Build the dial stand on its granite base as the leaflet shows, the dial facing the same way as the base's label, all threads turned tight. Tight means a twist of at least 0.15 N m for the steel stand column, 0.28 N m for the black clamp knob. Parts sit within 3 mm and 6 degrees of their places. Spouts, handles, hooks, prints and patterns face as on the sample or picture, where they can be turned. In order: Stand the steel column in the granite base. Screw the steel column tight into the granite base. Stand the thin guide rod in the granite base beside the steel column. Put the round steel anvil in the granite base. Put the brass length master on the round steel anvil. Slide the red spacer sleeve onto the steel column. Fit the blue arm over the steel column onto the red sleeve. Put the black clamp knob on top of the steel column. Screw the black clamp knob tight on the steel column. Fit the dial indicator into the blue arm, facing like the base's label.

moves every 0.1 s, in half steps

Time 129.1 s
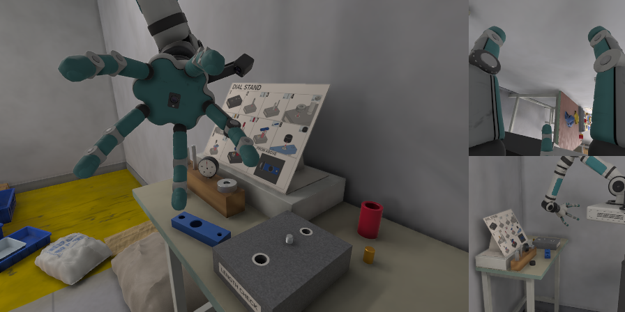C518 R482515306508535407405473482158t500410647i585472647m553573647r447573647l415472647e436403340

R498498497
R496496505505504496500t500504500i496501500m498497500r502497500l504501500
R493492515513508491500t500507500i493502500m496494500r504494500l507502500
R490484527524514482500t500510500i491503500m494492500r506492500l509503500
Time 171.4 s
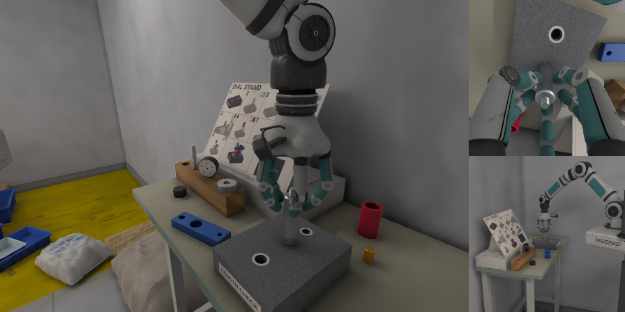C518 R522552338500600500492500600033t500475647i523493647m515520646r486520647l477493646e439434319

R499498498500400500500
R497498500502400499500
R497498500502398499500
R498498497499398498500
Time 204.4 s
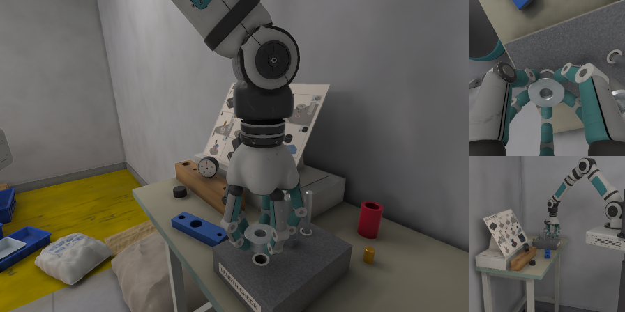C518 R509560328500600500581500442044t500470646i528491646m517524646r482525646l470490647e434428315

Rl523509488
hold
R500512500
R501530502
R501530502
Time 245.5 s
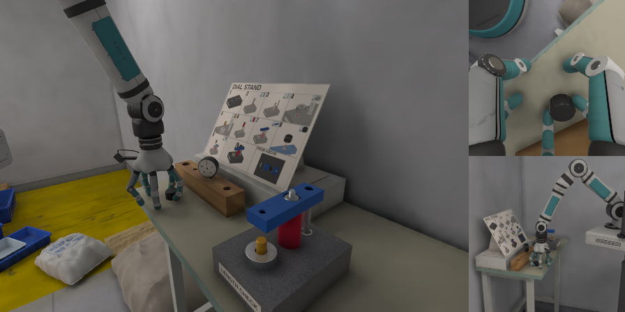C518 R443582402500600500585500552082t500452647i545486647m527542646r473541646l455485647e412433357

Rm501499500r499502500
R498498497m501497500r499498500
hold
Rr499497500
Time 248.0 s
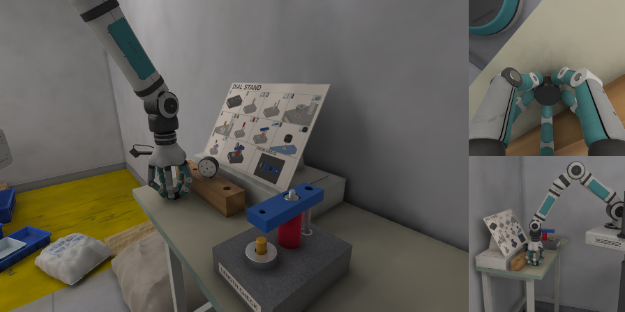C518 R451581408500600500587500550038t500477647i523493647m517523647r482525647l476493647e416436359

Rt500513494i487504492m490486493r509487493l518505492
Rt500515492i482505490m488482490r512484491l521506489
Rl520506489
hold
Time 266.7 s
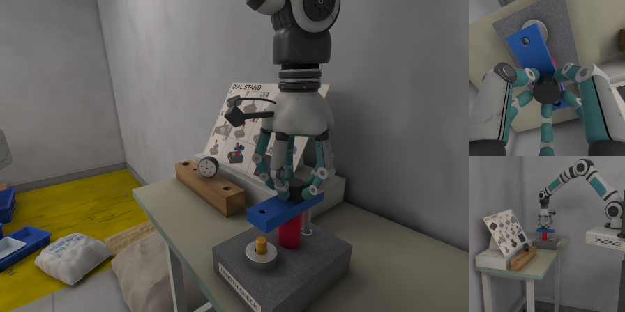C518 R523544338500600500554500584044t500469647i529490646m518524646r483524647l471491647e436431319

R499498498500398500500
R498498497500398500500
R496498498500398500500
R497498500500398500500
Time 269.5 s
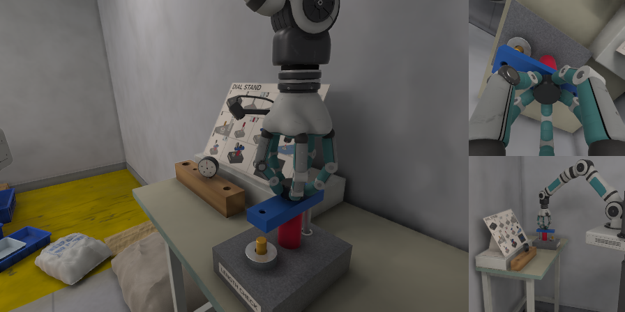C518 R523544338500600499599500513034t500475646i524492646m515521646r485520646l476492646e436431319

R500498500500602500500
R500498500500602500500
R499498498502602499500m496494497
R499498498502602499500
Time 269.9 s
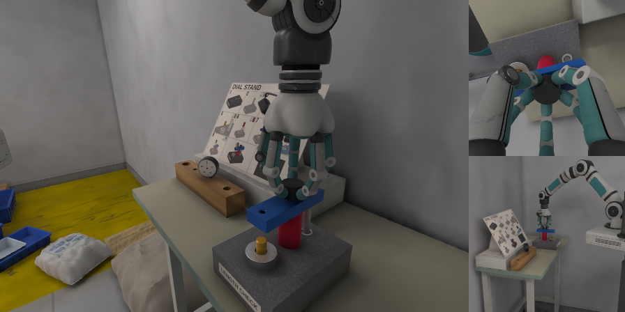C518 R523544338499600500580501440034t500475646i524492646m514521646r485520646l476492646e436431319

R499498498500602500500
R500498500500602500500
R500498500499602498500
R499498498499602498500
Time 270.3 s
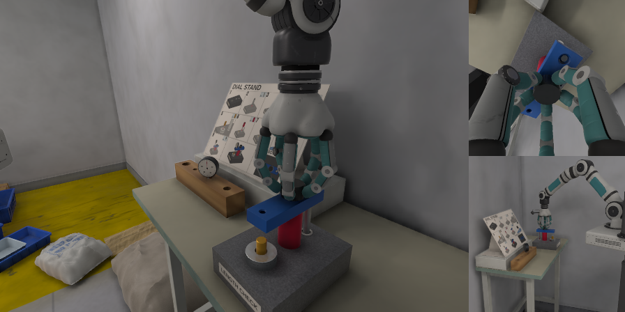C518 R523544338500600500515500401034t500475646i524492646m515521646r485520646l476492646e436431319

R499498498500602500500
R499498498500602500500
R499498498500602500500
R499498498500600500500t500504498i495503497m497495497r504494497l507503497
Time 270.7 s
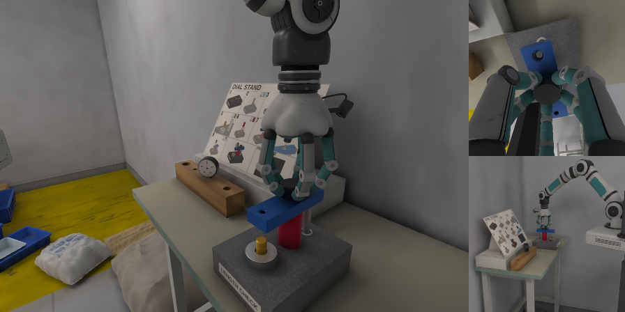C518 R523544338500600500441500419034t500475646i524492646m515521646r485520646l476492646e436431319

R499498498500590500500t500501499i498501499m499498499r501498499l502501499
R499498498500574500500t500499500i501500500m500501500r499500500l499500500
R499498498500544500500r499500500
Rt500499500i501500500m500501500r499500500l499499500
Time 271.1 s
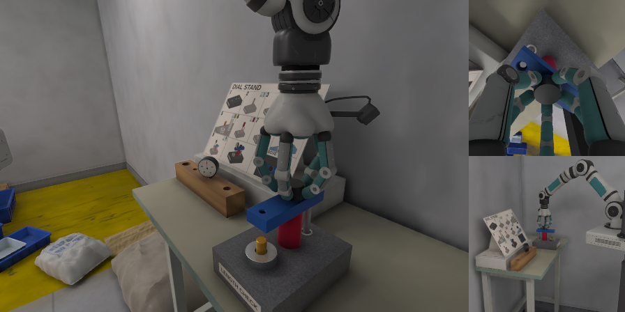C518 R523544338500600500409500459037t500474646i525491646m516522646r485521647l475492646e436431319

Rt500499500r499500500l499499500
Rt500497500i503499500m502502500r498502500l497499500
R499498498500494500500l498499500
R499498498500468500500i502499500
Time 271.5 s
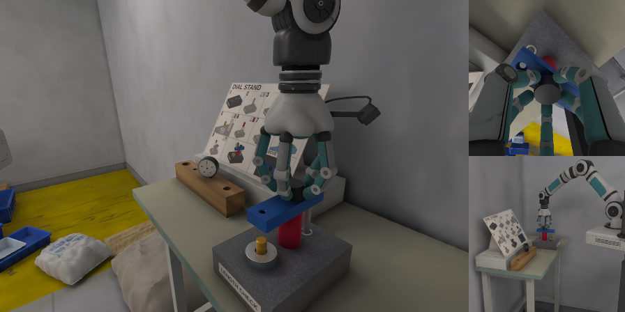C518 R523544338500600500409500459041t500472646i528491646m517524646r483523647l473491646e436431319

R498498497500440500500t500499500l499500500
R498498497500418500500t500499500l499500500
R499498498502404499500r500501500
R499498498502400499500
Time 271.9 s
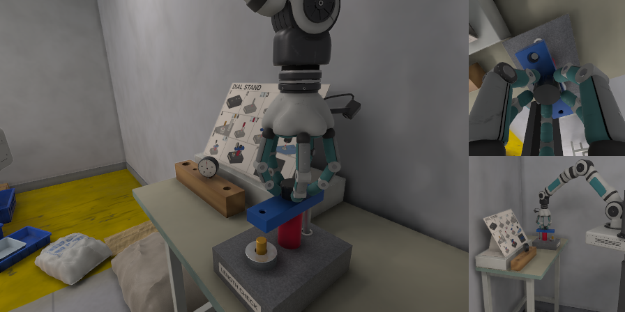C518 R523544338500600500446500416043t500470646i528490646m518524646r482524647l472491647e436431319

R498498497500398500500
R499498498500398500500
R499498498500398500500
R499498498500398500500
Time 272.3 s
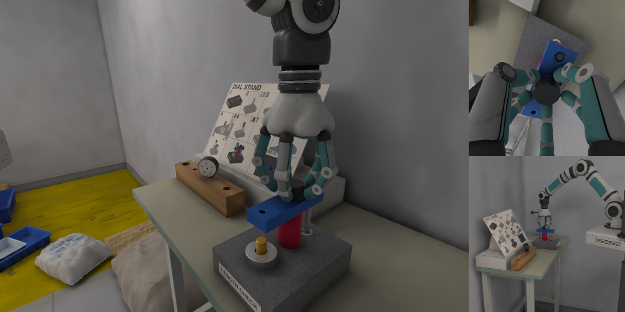C518 R523544338500600500511500401044t500470646i528490646m518524646r482525647l472491647e436431319

R499498498500398500500
R499498498501398502500
R498498497501398502500
R498498497500398500500
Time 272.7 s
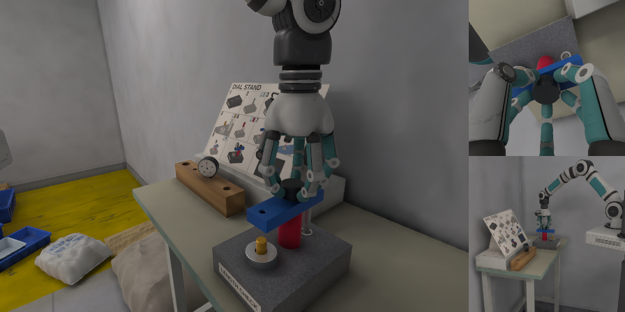C518 R523544338499600500583500445044t500470646i528490646m518524646r482525647l472491647e436431319

R499498498500398500500
R497498500500398500500
R499498498500398500500
R499498498500398500500
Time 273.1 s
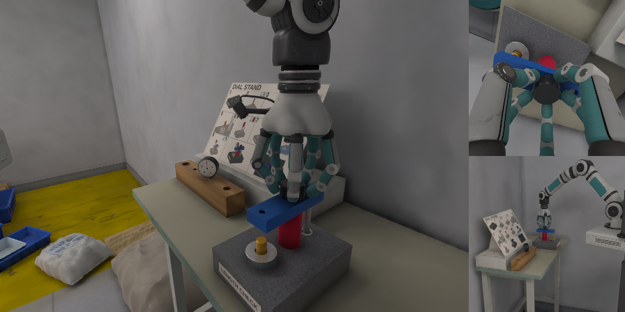C518 R523544338500600499598500519044t500470646i528490646m518524646r482525647l472491647e436431319

R499498498501398502500
R498498497501398502500
R498498497502400499500
R499498498502400499500
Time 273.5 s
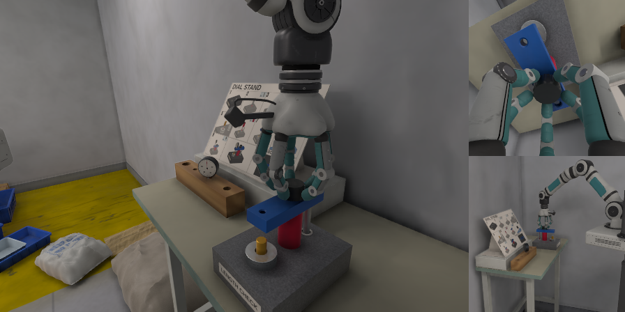C518 R523544338500600500557500582044t500470646i528490646m518524646r482525647l472491647e436431319

R499498498500398500500
R499498498500398500500
R497498500500398500500
R499498498500398500500
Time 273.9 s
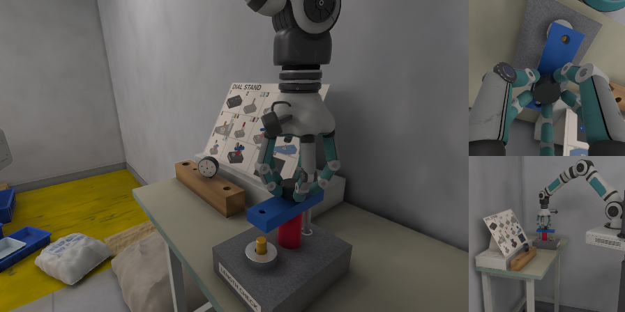C518 R523544338499600500483500599044t500470646i528490646m518524646r482525647l472491647e436431319

R498498497500398500500
R498498497502398499500
R499498498502398499500
R499498498500398500500
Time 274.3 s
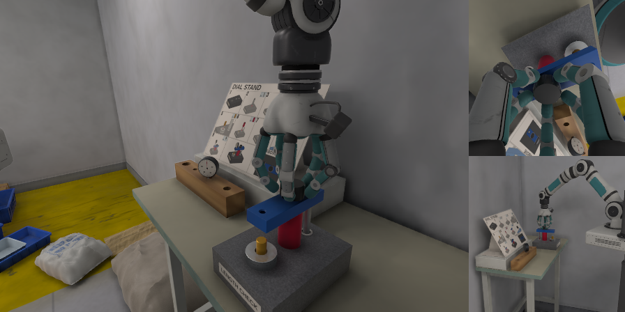C518 R523544338500600500419500558044t500470646i528490646m518524646r482525647l472491647e436431319

R499498498500404500500t500502500i498501500m498498500r502497500l503501500
R499498498500416500500t500504500i496502500m497496500r503495500l505501500
R498498497500452500500
R496498498500512500500t500504500i496502500m497496500r503495500l505501500
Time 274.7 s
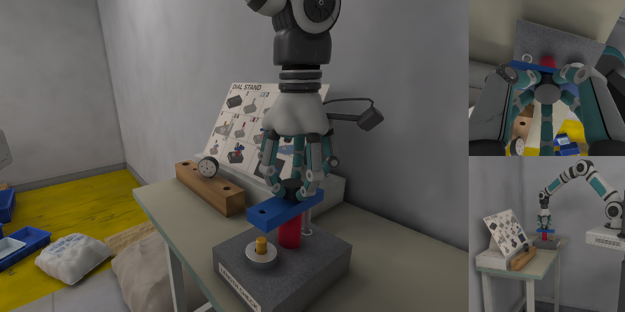C518 R523544338499600500400499504037t500473646i526492646m516522647r484521647l475492647e436431319

R499498498500562500500t500504501i496501501m501500500r501500500l501500500
R499500498500590500500t500501500i499501500m499498499r502497499l503501499
R499500498500600500500t500504498i494503497m495494497r505493496l507502497
R497500500500602500500t500505496i491504494m492491495r506489494l510503495
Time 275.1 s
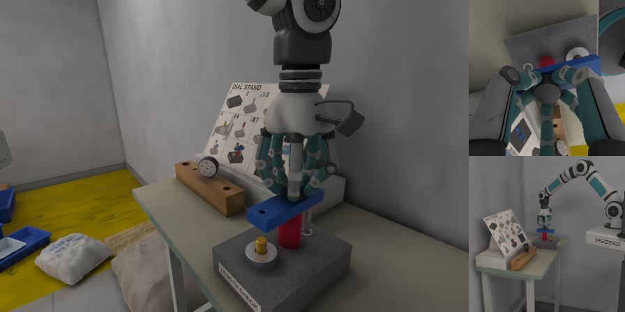C518 R523544338499600500420500560036t500475647i525491647m516521647r485521647l476492647e436431319

R499500498500602500500i491504495
R499498498500602500500m494493496r505491496
R499498498500602500500r505492496l508504496
R499498498499602498500i492505496
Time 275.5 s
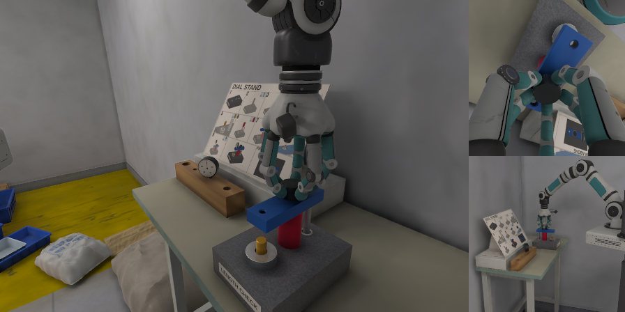C518 R523544338499600500485500599034t500475646i524491646m515520646r486520647l477491646e436431319

R499498498499602498500
R499498498500602500500
R499498498500602500500
R499498498500602500500
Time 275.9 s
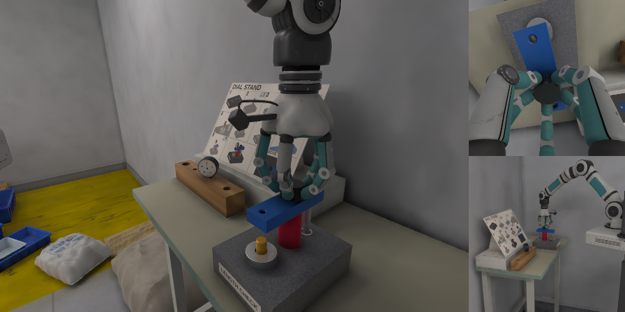C518 R523544338500600500558500581034t500475646i524491646m515520646r486520647l477492646e436431319

R497498500500602500500
R497498500500602500500
R499498498500602500500
R499498498500602500500
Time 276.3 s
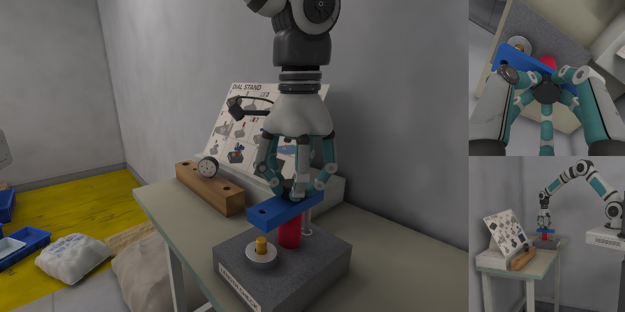C518 R523544338499600500599501517034t500475646i524491646m515520646r486520647l476491646e436431319

R499498498500602500500
R499498498500602500500
R500498500500602500500
R500498500500602500500r504491496
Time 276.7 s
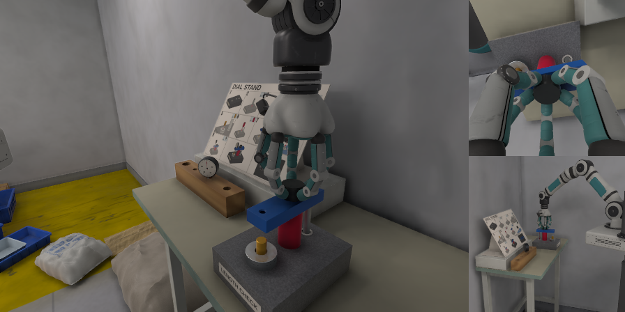C518 R523544338499600500582501443034t500475646i524491646m515520646r485520647l476491646e437431319

R499498498499602498500
R499498498499602498500
R499498498500602500500
R499498498502602499500
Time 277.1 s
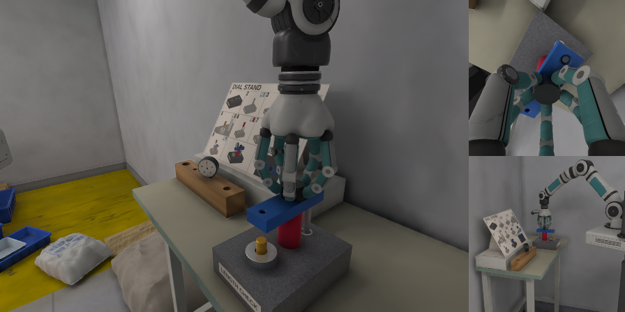C518 R523544338499600500519500402034t500475646i524492646m514520646r485520647l476491646e437431319

R499498498502602499500
R499498498500602500500
R500498500500602500500
R499498498500602500500t500504498i494504497m496494497r504493496l508504496
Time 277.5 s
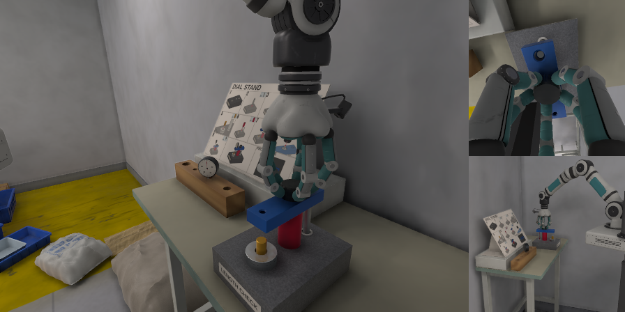C518 R523545338499600500445500417034t500475646i524492646m514521646r485520647l476491646e436431319

R499498498500594500500t500502500i497502499m498497499r502497499l503502499
R499498498500578500500t500499500i500499500m500499500r500499500l500499500
R499498498499548498500i501500500m501500500r499500500l499500500
R499498498500520500500t500499500i501500500m500500499r499500500l499499500
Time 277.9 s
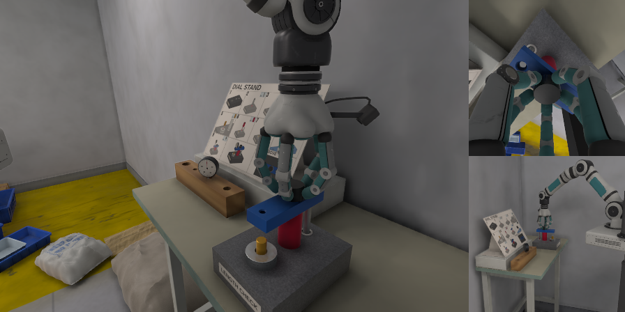C518 R523544338500600500409500459036t500474646i525491646m515521647r484521647l475491647e436431319

R499498498500504500500t500499500i501500500m500501500
Rt500498500i502500500m501502500r498501500l498499500
R497498500500498500500m501502500r498501499
R499498498500482500500i501500500
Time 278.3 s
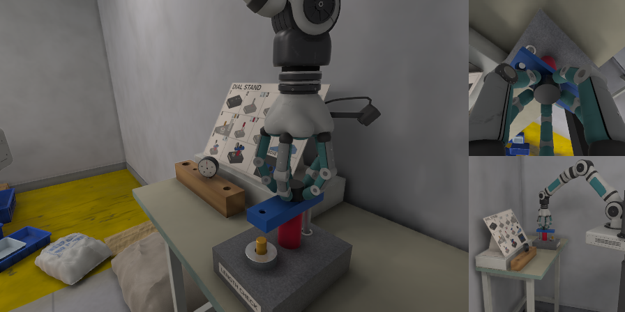C518 R523544338499600500408499461040t500472646i527491646m516523646r483522647l474490647e436431319

R499498498500460500500i501500500r499502500l498500500
R498498497500432500500t500499500i501500500m501501500
R498498497502410499500r500502500
R499498498502402499500t500498501i501500500l499500500
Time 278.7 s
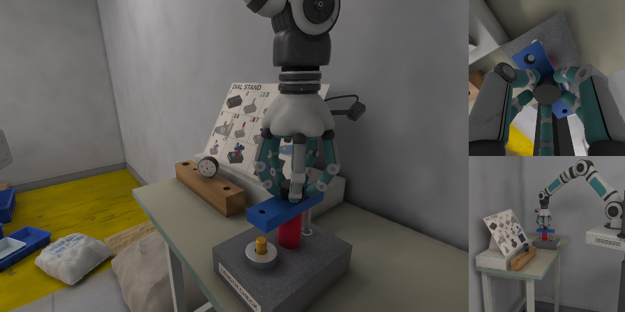C518 R523544338500600500437500423043t500471646i528491646m517524646r482524647l472490647e436431319

R499498498500398500500
R499498498500398500500
R499498498500398500500i501500500
R499498498500398500500
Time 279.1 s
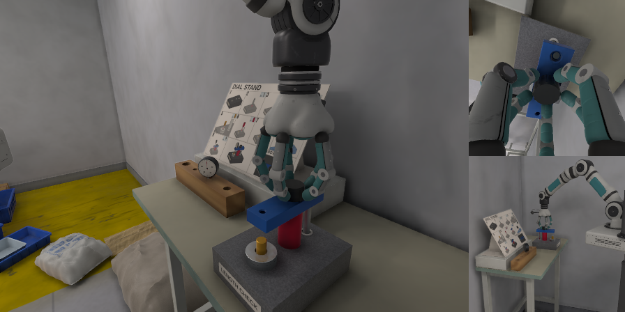C518 R523544338500600500509500400044t500470647i528491646m517524646r482525647l471490647e436431319

R499498498501398502500
R499498498501398502500
R498498497500398500500
R496498498500398500500
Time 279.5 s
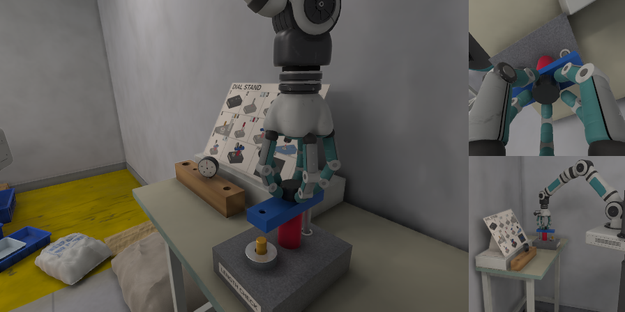C518 R523544338499600500570500428045t500470647i529491646m517524646r482525647l471490647e436431319

R497498500500398500500
R499498498502398499500
R499498498500398500500
R499498498500400500500
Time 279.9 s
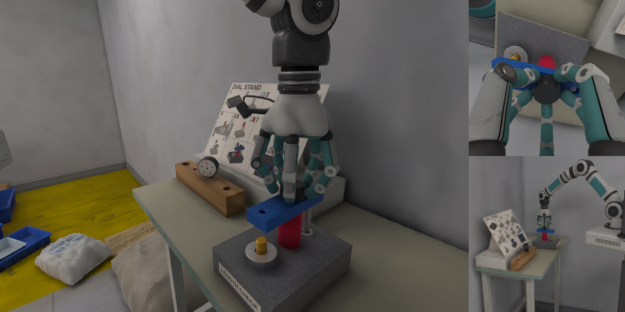C518 R523544338500600500600500508045t500470647i529491646m517524646r482525647l471490647e436431319

R499498498501398502500
R499498496500398500500
R498498497500398500500
R497498500500398500500
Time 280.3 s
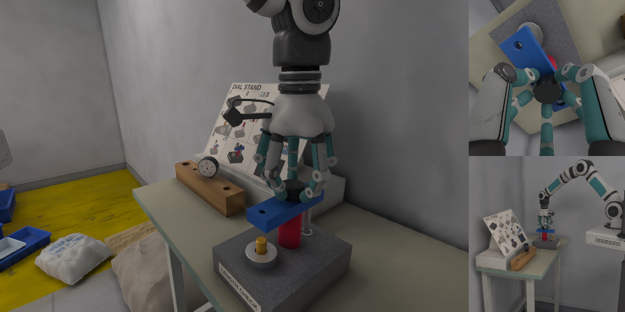C518 R523544338500600500566500575045t500470647i529491646m517524646r482525647l471490647e436431319

R499498498500398500500
R499498498500398500500
R499498498500398500500
R499498498500400500500t500502500m500499500r501499500l501501500
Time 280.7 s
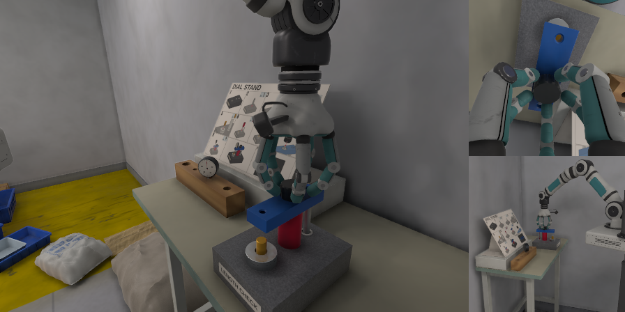C518 R523544338500600500494500600045t500470647i529491646m517524646r482525647l471490647e436431319

R499498498500416500500t500505500i496501500m498497500r503496500l505502500
R499498498500438500500t500506500m497496500
R498498497500486500500t500506500i496501500m497496500r503496500l505502500
R498498497502536499500t500501500i496502500m497496500r503496500l505502500
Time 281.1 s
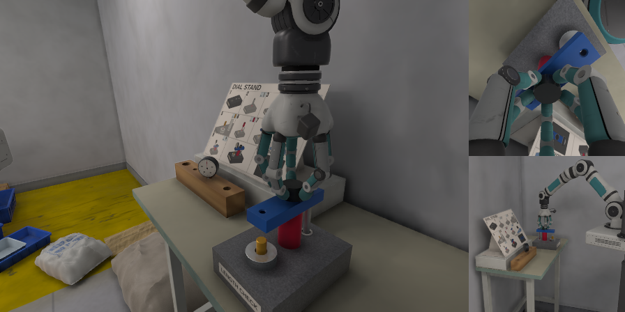C518 R523544338500600499454500589037t500474647i526491647m516522647r485521647l475492647e436431319

R499500498502572499500i498501500m501500500r501498500l501500499
R497500500500594500500t500506497i494502497m496494497r504494497l507501496
R499500498500592500500t500512495i488504494m491489493r507489493l514503493
R499500498500578500500t500516493i483507491m488485490r511485490l520506490
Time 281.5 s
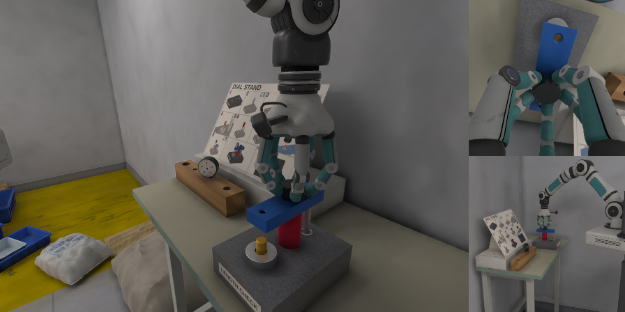C518 R523545338500600500514500599034t500475647i525491646m515520646r486520646l476493646e436431319

R499498498500568500500l519505491
R497498500500564500500t500514493r509486491l518505491
R497498500500564500500r509485491
R497498500500564500500
